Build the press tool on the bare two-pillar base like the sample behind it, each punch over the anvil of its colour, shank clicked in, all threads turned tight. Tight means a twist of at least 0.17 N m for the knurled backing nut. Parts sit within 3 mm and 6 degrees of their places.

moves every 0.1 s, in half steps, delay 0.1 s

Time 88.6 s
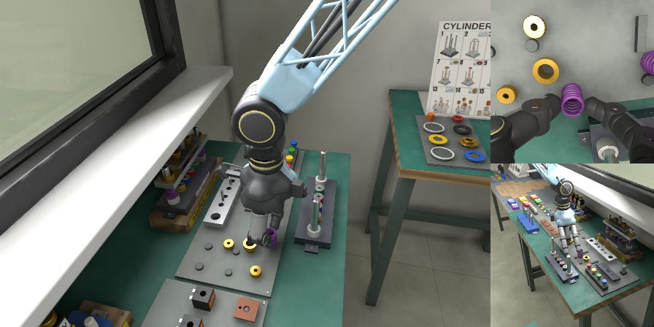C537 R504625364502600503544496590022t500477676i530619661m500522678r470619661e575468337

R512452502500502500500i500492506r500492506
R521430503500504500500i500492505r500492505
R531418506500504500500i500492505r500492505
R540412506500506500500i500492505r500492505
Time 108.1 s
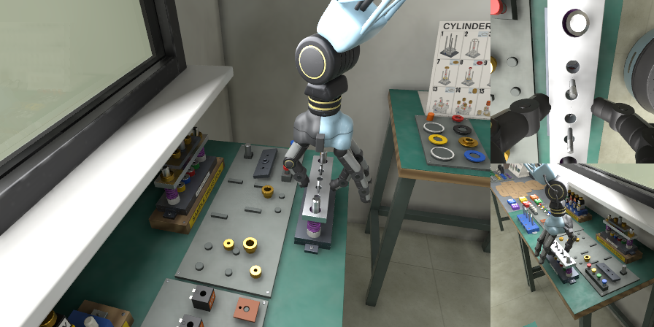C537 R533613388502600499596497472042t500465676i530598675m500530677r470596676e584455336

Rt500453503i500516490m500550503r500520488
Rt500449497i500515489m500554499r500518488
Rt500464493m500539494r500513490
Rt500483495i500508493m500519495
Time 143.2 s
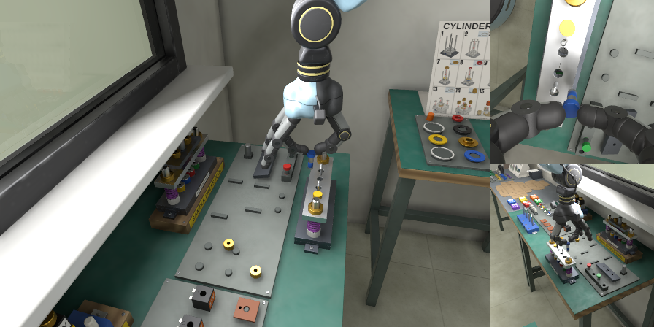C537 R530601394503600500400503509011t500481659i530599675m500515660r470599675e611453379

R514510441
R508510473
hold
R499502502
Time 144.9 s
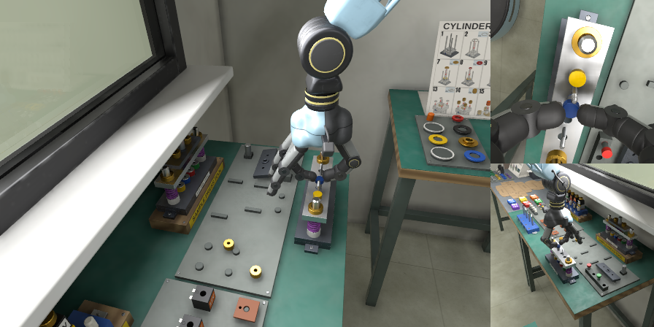C537 R532609384504600500401504511011t500481659i530599675m500515660r470599675e606454374

R500516500
R500512500
R500506500
R500504500
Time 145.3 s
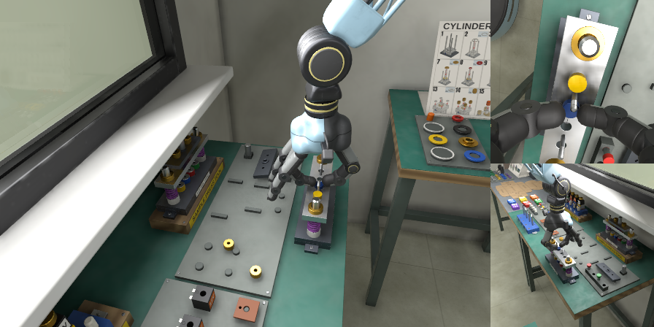C537 R532613384504600500401504511011t500481659i530599675m500515660r470599675e604456374

hold
hold
hold
R500498500t500505498m500493497
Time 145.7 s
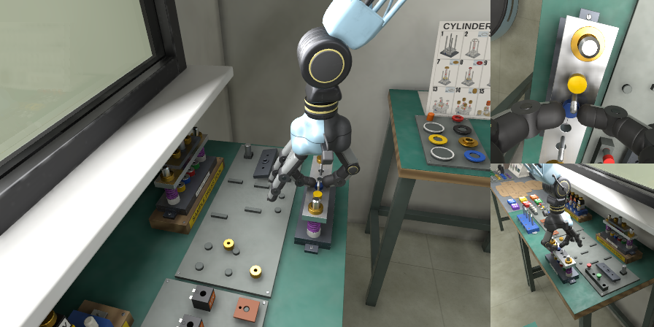C537 R532613384504600500401504511011t500481659i530599675m500515660r470599675e604456374

R500496500t500500499m500499500
R500492500t500499500m500501500
R499486502m500500499
R487472516502496501500i500502499m500501500r500502499
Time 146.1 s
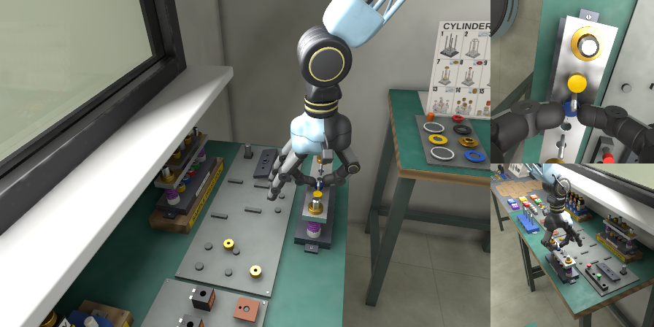C537 R532612384504600500401504511011t500480658i530599675m500515660r470599675e604456374

R473460533501490503500t500497500i500513492m500505500r500513492
R460462553499482502500t500496500i500515491m500506500r500515491
R456476567500478500500i500514491r500514491e506532540
R457502579500476500500i500511492r500511492
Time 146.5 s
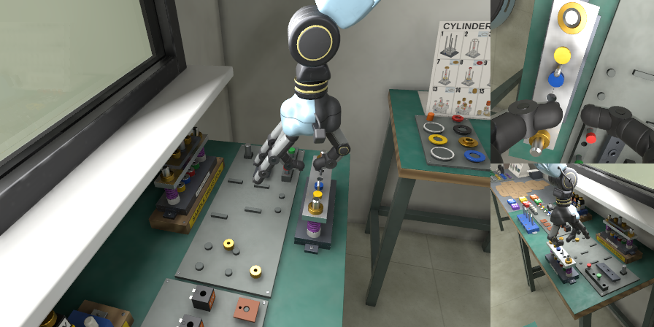C537 R526605391503600500400503502019t500478658i530612667m500520660r470612667e606455376

R463524585500476500500i500510492r500510492
R473546588499476502500i500505496r500505496
R480560583501476503500i500505495r500505495
R490564569502480501500i500503497r500503497
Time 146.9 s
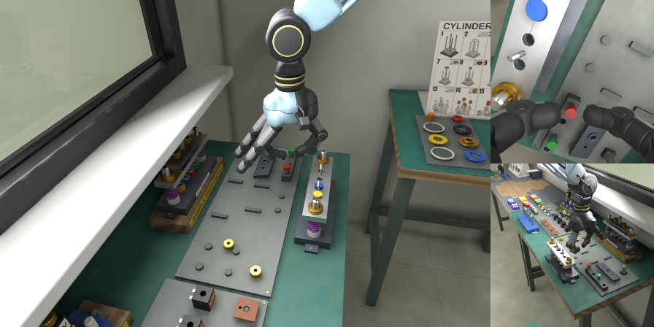C537 R519611408503600500401503485021t500476658i530622660m500521660r470622660e605467386

R495558554502484501500
R499538531
R502518513
hold
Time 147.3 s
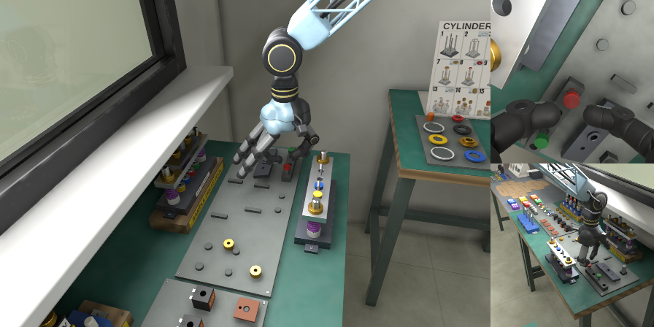C537 R518621418503600500403503476021t500476658i530624657m500521660r470624657e603479393

R501500498
hold
R500500500
hold
R498502499
R500508500
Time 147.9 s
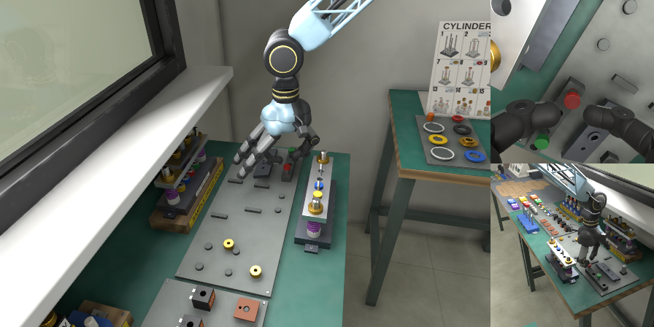C537 R518621418502600501403502476021t500476658i530624657m500521660r470624657e603479393

R500514500
R500516500500498500500
R498514499
R499510497
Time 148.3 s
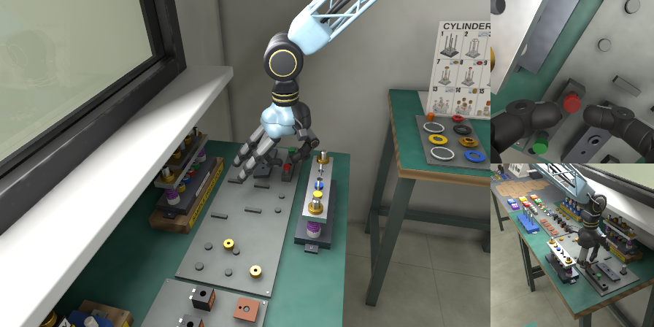C537 R518623418502600501403503476021t500476658i530624657m500521660r470624657e602480393

R501508498t500504500m500496500
R500506500t500506500m500495500
Rm500495500
Rt500504500m500495500
